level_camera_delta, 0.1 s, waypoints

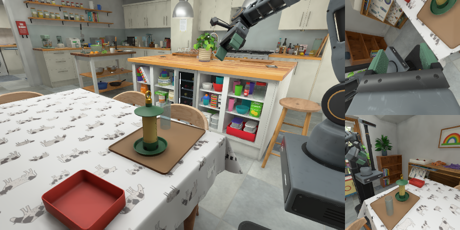R 209 47 726, -45 61 -65, -36 54 76, 76. Camera 444, 0 40 92, 100 -1 0

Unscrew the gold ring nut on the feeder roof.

R450512487515486482470
